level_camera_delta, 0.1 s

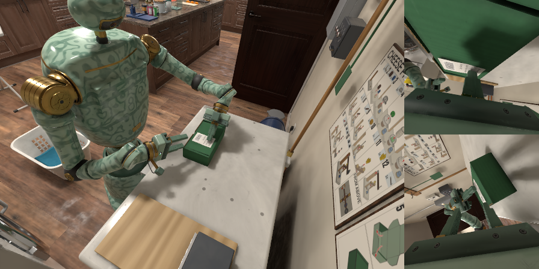R -42 541 511, 81 19 56, -26 96 6, 51. L 73 575 572, -30 71 -64, 91 1 -41, 0. Base. Camera 656, 5 70 72, 100 -7 0

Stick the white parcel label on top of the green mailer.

R498477444500500499512 L484497507500500500501 B500500500
